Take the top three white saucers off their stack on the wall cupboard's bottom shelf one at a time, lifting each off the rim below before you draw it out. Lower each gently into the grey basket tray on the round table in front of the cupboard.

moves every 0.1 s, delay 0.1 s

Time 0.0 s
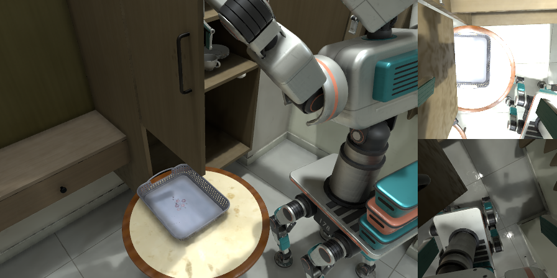C539 R651616577500600500588500548144e721582612 L476611512500600500588500548144e513555437

hold
L500500500500500500460
L509498496502504503460e500507486
L522494491505509507460e501517466
L537489487508515510460e506522452
L547484488511518509460
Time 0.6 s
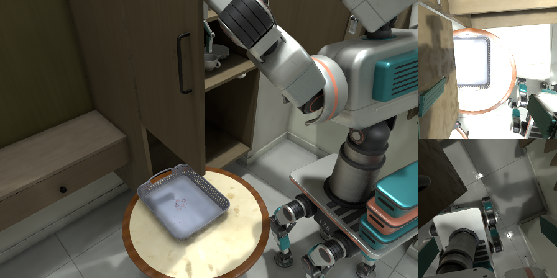C539 R651616577500600500588500548144e721582612 L479610511496600503590502543108e513557433

L554481492511519506460
L558480496512520502460
L562479500512520499460
L565478502512521496462
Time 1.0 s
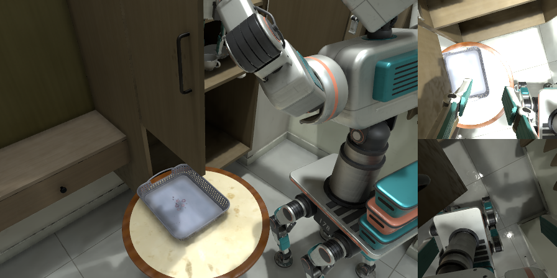C539 R651616577500600500588500548144e721582612 L496604508491598518597505523043e516564418

L567476505512521493500e500514485
L568476508512521491500e496513492
L567475510512521489500e492511497
L565474512512520488500e487511502
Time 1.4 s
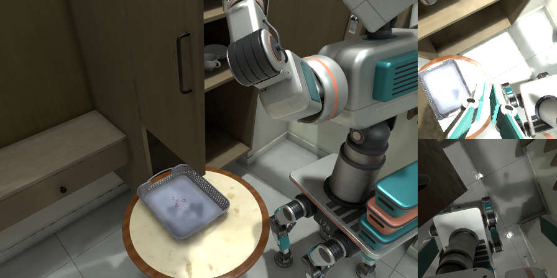C539 R651616577500600500588500548144e721582612 L518597509502595532600498501010e516569412

L562474515513520487500
L558474519513519487500
L552476523513518487500
L546477527513516487500
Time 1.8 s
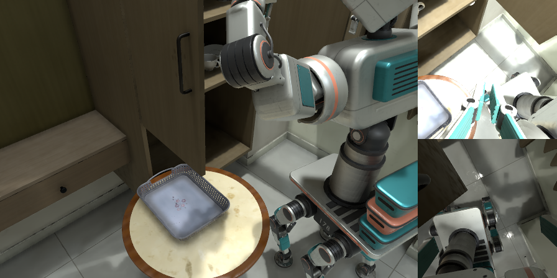C539 R651616577500600500588500548144e721582612 L538589514521588542597487478010e513572413

L538480533514515488500
L531483538515513489500
L521488534512510491500
L512493523
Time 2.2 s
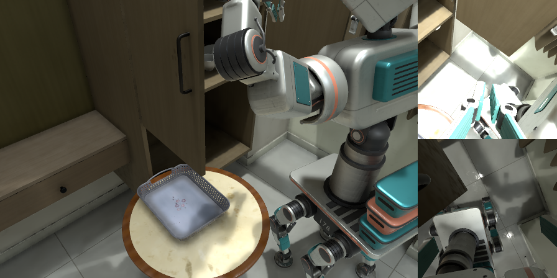C539 R651616577500600500588500548144e721582612 L550583524538578549590481461010e510571418

hold
hold
L500500501501500499500
hold
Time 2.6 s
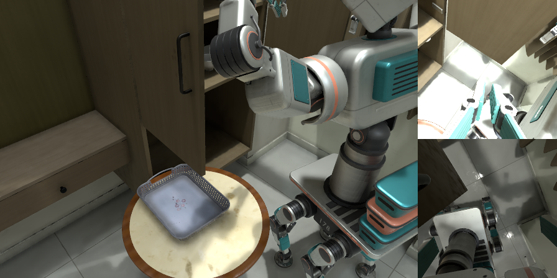C539 R651616577500600500588500548144e721582612 L552582528543575551588479457010e508570421

hold
hold
hold
hold
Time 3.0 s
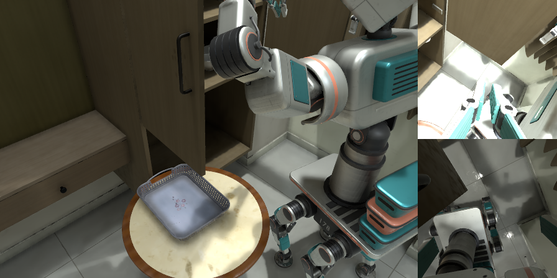C539 R651616577500600500588500548144e721582612 L552582528543574551588479457010e507570421

hold
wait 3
R500501500
L499501501
Re502498499 Le497497499
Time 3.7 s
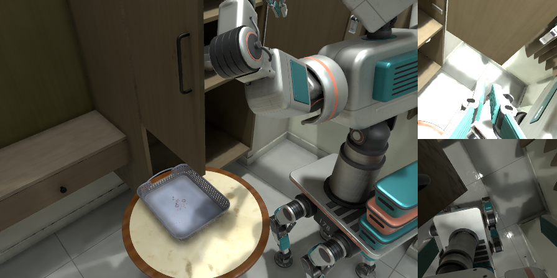C539 R651616577500600500588500548144e721582612 L552582528543574551588479457010e507570421

Re503495497 Le498494498
Re505493496 Le499490496
R500501500e506493496 Le500488494
Re506492496 Le500486494
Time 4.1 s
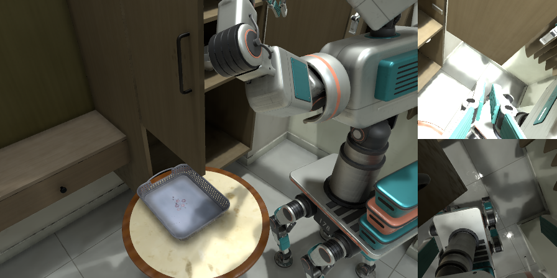C539 R651616576500600500588500548144e722580612 L552582528543574551588479456010e507569420

Re507490495 Le500484493
R500501500e507488494 L500501500e500482493
Re508487494 Le500480492
Re508486494 Le499479492
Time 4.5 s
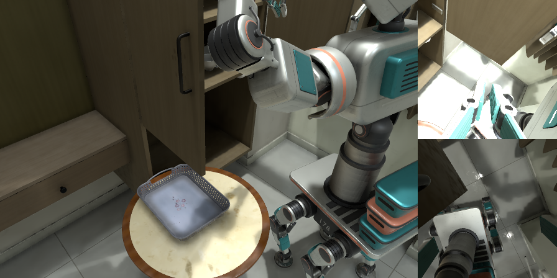C539 R651616577500600500588500548144e724577610 L552582528543574551588479456010e507564418

Re508486495 Le499478492
Re507485495 Le499478493
Re506486496 Le499479494
Re505486497 L500501500e498480494
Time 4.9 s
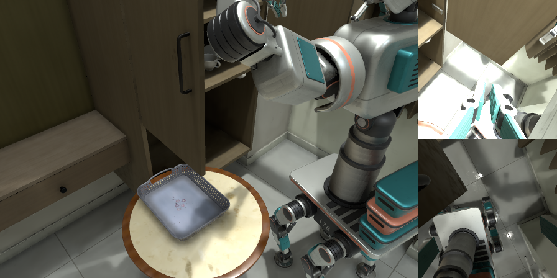C539 R651616577500600500588500548144e726572608 L552582528543574551588479456010e507557416

Re505486498 Le497480495
Re505485498 Le497479495
Re504485499 Le497479496
Re504486499 L500500499e496480497
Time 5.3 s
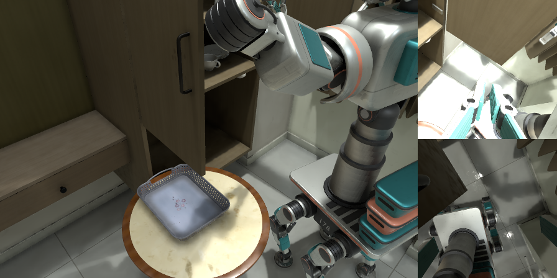C539 R651616577500600500588500548144e728568607 L552582528543574551588479456010e506551414

R500500500e503486500 L500499500e496481497
Re502486501 Le496482498
Re502487501 Le496482498
Re501487502 Le495483499
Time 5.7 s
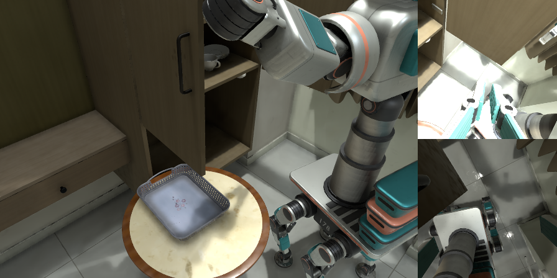C539 R651617577500600500588500548144e729563607 L552582528543574551588479456010e505544413

R500499500e501487502 Le495483499
Re501488503 Le495483500
Re501490503 Le496485500
Re500492502 Le497488500
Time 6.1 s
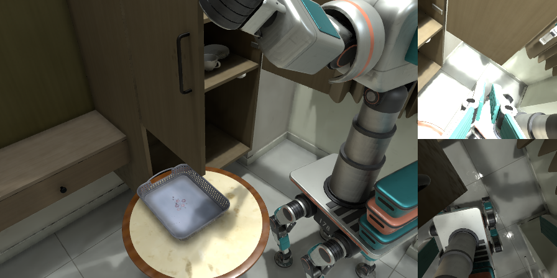C539 R651616577500600500588500548144e729559608 L552582528543574551588479456010e503539413

Re500494501 L500499500e498492500
Le498495500
hold
hold
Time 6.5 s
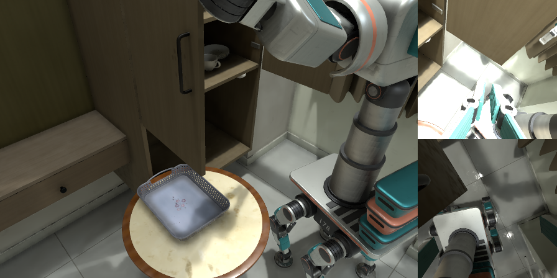C539 R651616577500600500588500548144e729557608 L552582528543574551588479457010e502536413

R500499500
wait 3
L490508496501502502500
L479518491502503505500
L466531486504505508500
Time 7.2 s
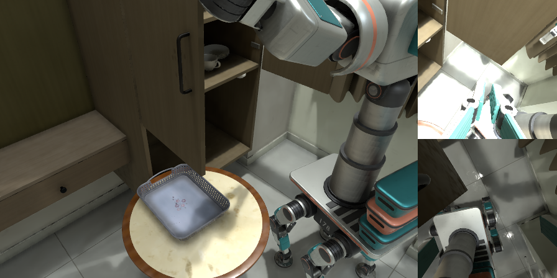C539 R651616577500600500588500548144e729556609 L552582528543574551588480456010e502536413

L458541483504505511500e505525474
L454547481505505512500e519503471
L452550480505504513500e527488471
L453552479506502512500
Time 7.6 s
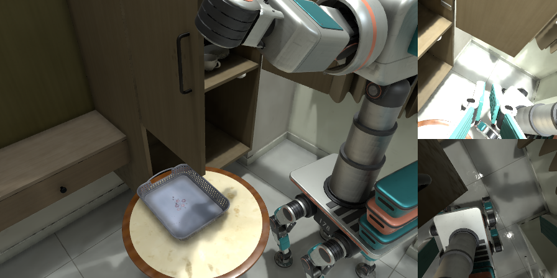C539 R651616577500600500588500548144e729556608 L540594523539575553586490450010e502545406

L455552478508500512500
L460552480508499511500
L466552483509499511500
L473552487509499510500
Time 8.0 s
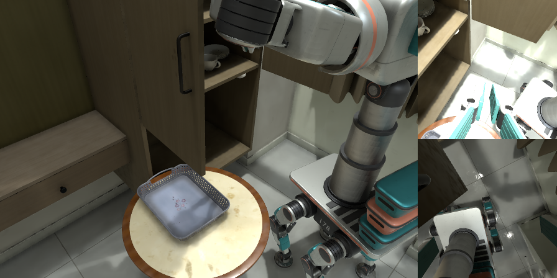C539 R651616577500600500588500548144e729556608 L525610517531575559586505449010e510543397

L478554490509498509500
L483556493508498509500
L489557494508498509500
L494556495507499510500
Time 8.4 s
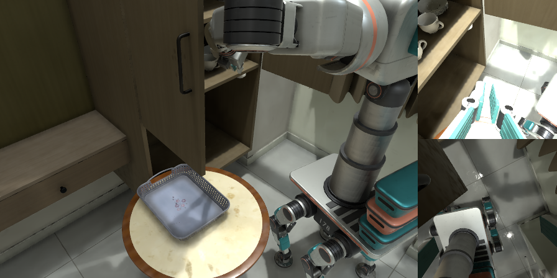C539 R651616577500600500588500548144e729556608 L517628514523571567585519451010e511545394

L498555494507499511500
L502548493506500510500
L506539494505501509500
L507529495503502508500
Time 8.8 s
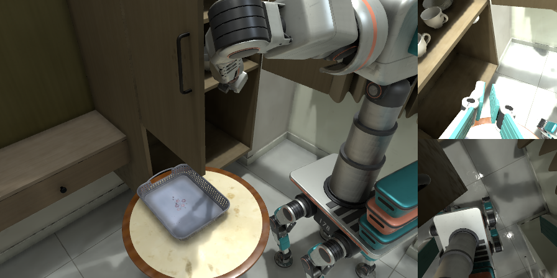C539 R651616577500600500588500548144e729556608 L516646512515567573583532454010e505549400

L508525496502502507500
L508524497502503507500
L509525498503503506500
L516531501504503510500
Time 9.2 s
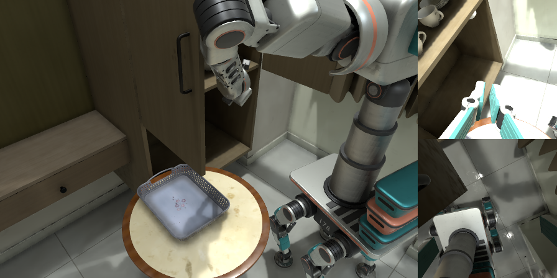C539 R651616577500600500588500548144e729556609 L519655511512565575578540453010e499548409

L526541504506503514500
L536546508508501519500
L542546510509499522500
L546536513510496524500
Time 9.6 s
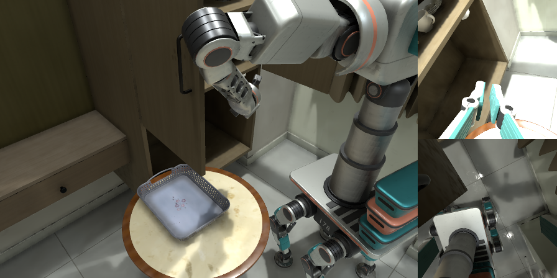C539 R651616577500600500588500548144e729556609 L526667513506561579570554453010e492563414

L549526516509493524500
L549512524508491524500
L548501532506489523500
L542489542503489522500
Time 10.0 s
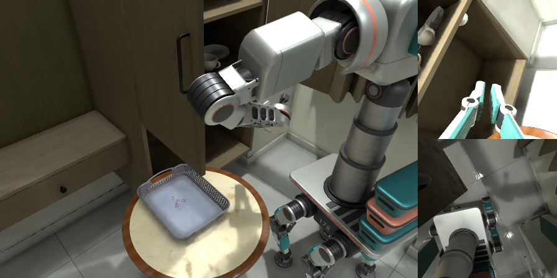C539 R651616577500600500588500548144e729556608 L541677517487551585556575464010e496600414

L535480551500490521500
L525472558497492518500e555587545
L516467562495494516500e549572555
L506463562494496512500e538555561
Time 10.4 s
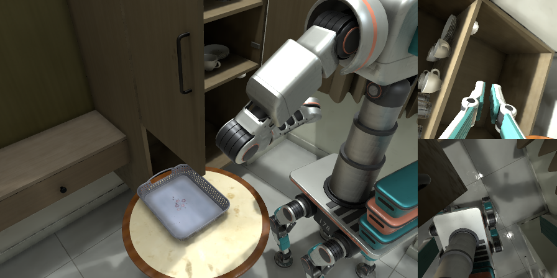C539 R651616577500600500588500548144e729556609 L553673532466543583540587471010e514635421

L498460561493498510500e530541564
L490460560493501507500e518526565
L485461560493503505500e508515564
L479465560493505504500e497503562
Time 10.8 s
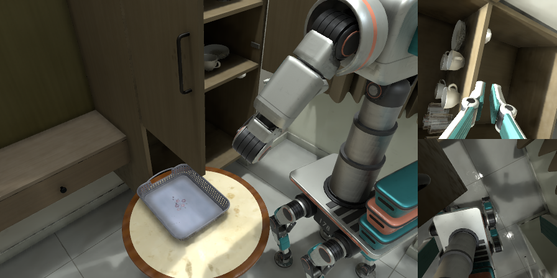C539 R651616577500600500588500548144e729556609 L554660552457544579530589466010e525650441

L474470561494506503500e489494559
L470478562495506502500e480485553
L467485563496506501500e475479546
L466493563498506501500e474475540
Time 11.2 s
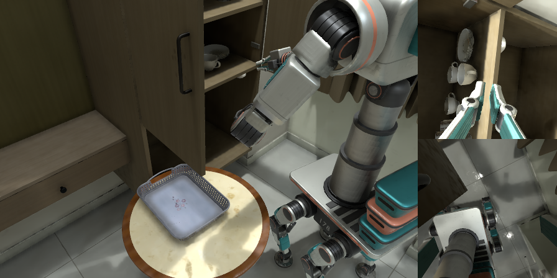C539 R651616577500600500588500548144e729556609 L547650572460548578524588458010e524650461

L465500563499505501500e476474535
L465508563
L466513562501502500500
L471516557502501500500
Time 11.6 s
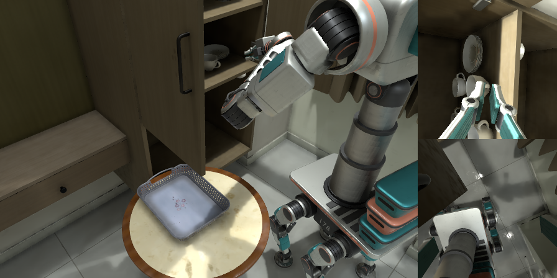C539 R651616577500600500588500548144e729556609 L536649593463550579520587455010e517643474

L476516548
L485513533
L491508517
L497504506
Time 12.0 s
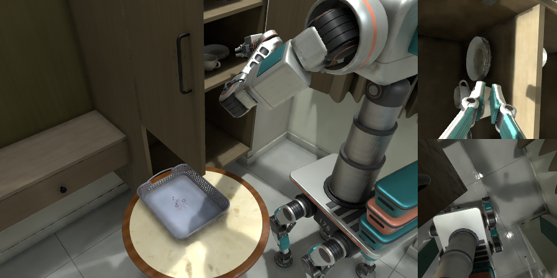C539 R651616577500600500588500548144e729556609 L528653610464549579520587456010e516639484

hold
hold
hold
hold
hold
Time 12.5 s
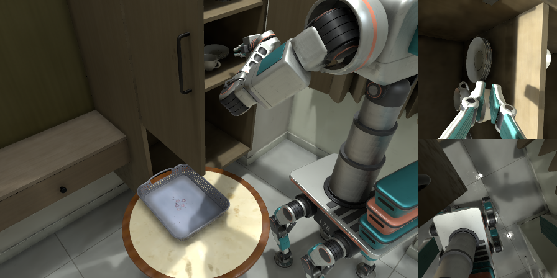C539 R651616577500600500588500548144e729556609 L527654612464548580520588456010e516638484

L500501499
hold
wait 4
L498504509500498501500
L495509519501496501500
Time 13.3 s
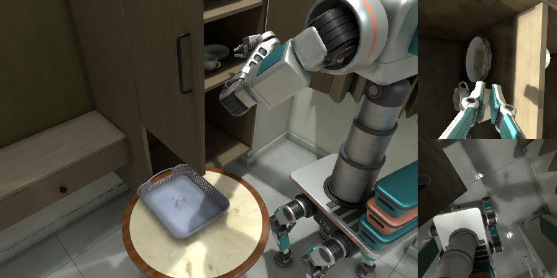C539 R651616577500600500588500548144e729556609 L527655612464548580520588456010e516638484

L492515532501493501500
L490519540502492501500
L489521545502490501500
L488522547502490501500e529494545
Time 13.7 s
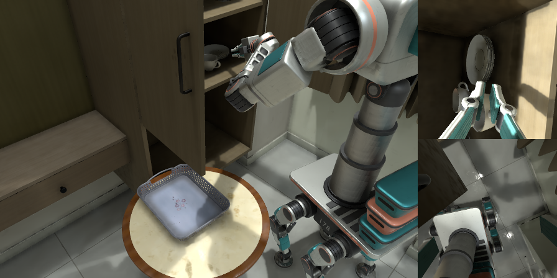C539 R651616577500600500588500548144e729556609 L524659622458547577522588459010e521639491

L489522547502490501500e530490546
L489520544502491501500
L491517537502492501500
L493513528501494501500
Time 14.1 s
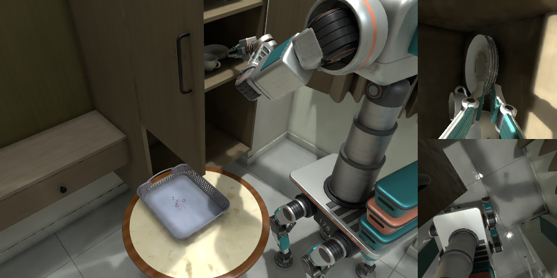C539 R651616577500600500588500548144e729556609 L521667637449545573526589463010e531637506

L496507517
L498503508
hold
hold
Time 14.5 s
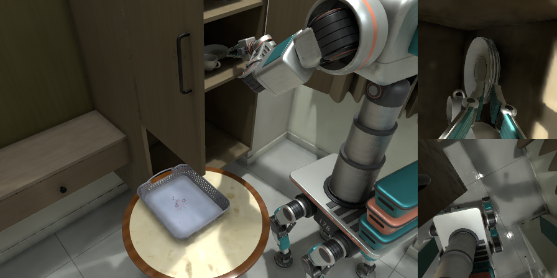C539 R651616577500600500588500548144e729556609 L519669642445544571526590465010e537634514

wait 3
L499499500
hold
hold
L496505505500500500508
L493511509
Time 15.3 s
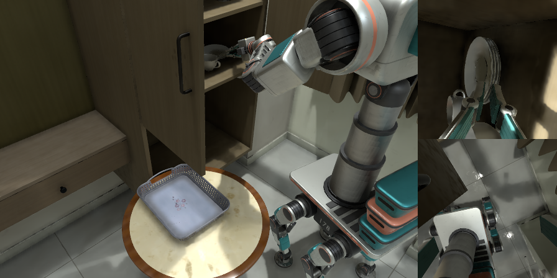C539 R651616577500600500588500548144e729556609 L519669642445544571526590465010e537634514

L491515513
L490515513
L492512512
L492508509
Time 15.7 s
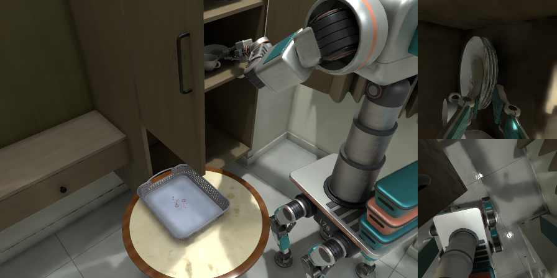C539 R651616577500600500588500548144e729556609 L516673646445544571526590465018e539631517

L496506505
L498506502
L500505500
L501505499
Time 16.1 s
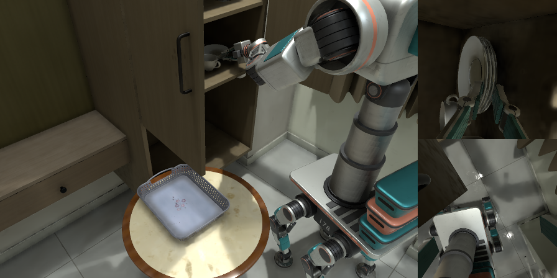C539 R651616577500600500588500548144e729556609 L515675648445544571526590465018e541630519

L502504498
L503503496
L503502495
L503501495
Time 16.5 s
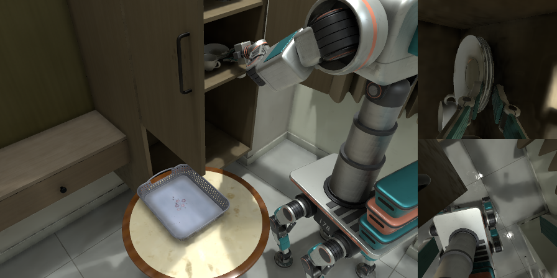C539 R651616577500600500588500548144e729556609 L515676647445544571526590465018e541630519

L503501495
L503501496
L503499497
L502497498
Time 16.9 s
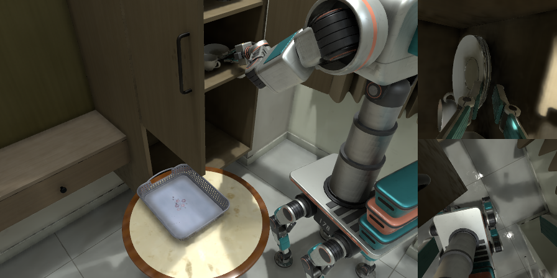C539 R651616577500600500588500548144e729556609 L516676646445544571526590465018e540632517

L503493497
L504489494
L507485492
L507484491
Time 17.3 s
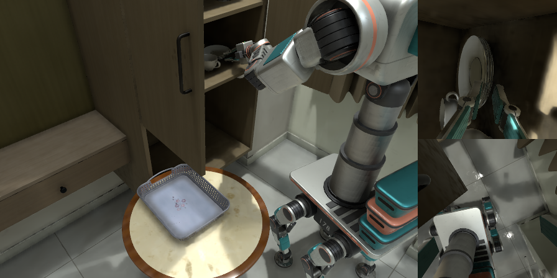C539 R651616577500600500588500548144e729556609 L517674645445544571526590465018e539632516

L505488493
L503493496
hold
hold
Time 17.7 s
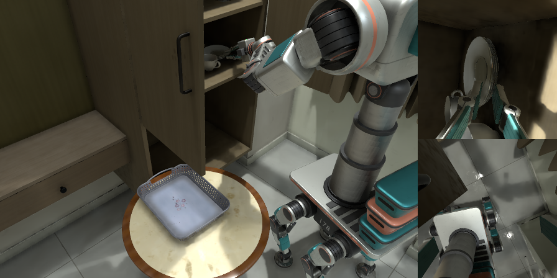C539 R651616577500600500588500548144e729556609 L519670642446544571526590465018e538634514

hold
L499502502501500500492
L497504504
L496506506
L496507507
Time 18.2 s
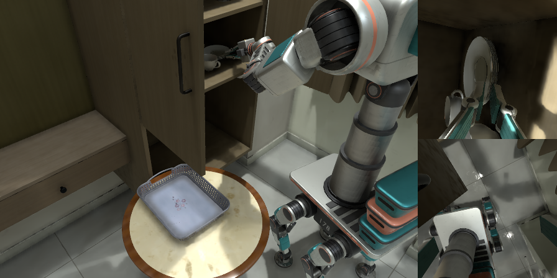C539 R651616577500600500588500548144e729556609 L519671643445543572526590465010e538634514

L496506507
L496504507
L495503506
L496501505
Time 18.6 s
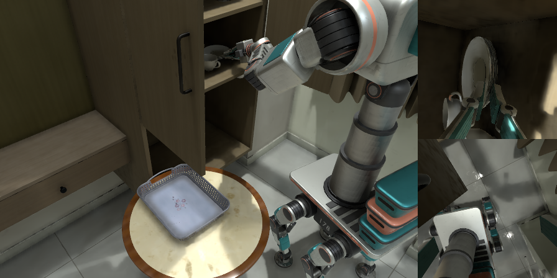C539 R651616577500600500588500548144e729556609 L517673645445543572526590466010e539633516

hold
L499499502
hold
hold
hold
